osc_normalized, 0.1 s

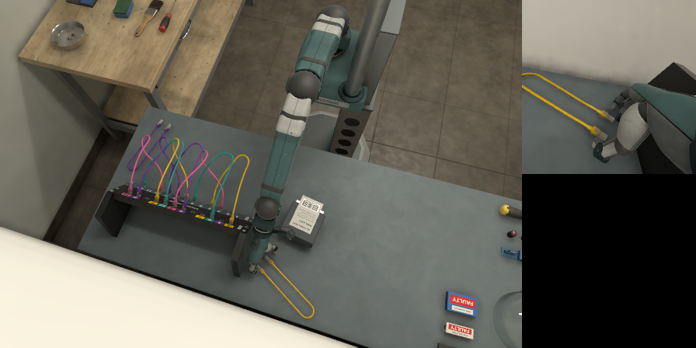R 65 778 872, -31 10 -94, 46 88 -6, 42, tips 16 8 118, 15 86 119, 6 44 74. Base. Camera -34 935 2090, 16 -35 -93, -95 -30 -5

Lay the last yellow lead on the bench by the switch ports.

[-0.003, 0.010, -0.041, 0.000, 0.000, 0.000, 0.13, 0.000, 0.000, 0.000, 0.000, 0.000, 0.000, 0.000, 0.000, 0.000, 0.000, 0.000, 0.000]
